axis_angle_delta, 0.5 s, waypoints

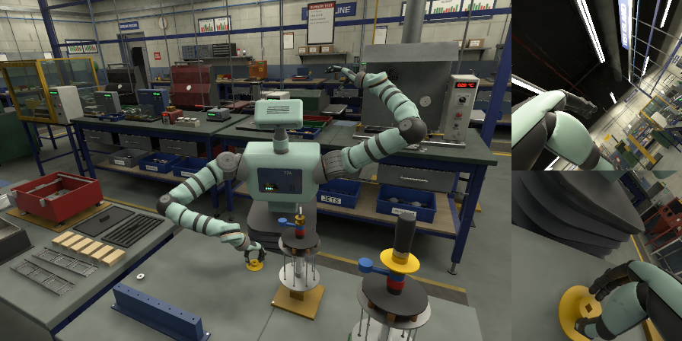R 318 -83 22, 0 -1 -100, -61 80 0, 33, tips 13 17 105, 20 63 105, 6 62 105. L -152 208 661, -38 -78 -50, 25 43 -87, 81, tips 13 10 103, 18 -89 104, 3 -90 105. Base. Camera 1229 134 812, -90 -19 -39, -19 98 -4

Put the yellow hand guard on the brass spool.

right position: 0.0 0.0 -0.5; rotation: 0.17 -0.98 -0.13 0.1; gripper: 2.0; thumb: 0.0 0.6 0.0; index: 0.0 -0.8 0.0; middle: 0.0 -0.5 0.0
left position: 0.0 0.0 0.0; thumb: 0.0 0.0 0.0; index: 0.0 0.0 0.0
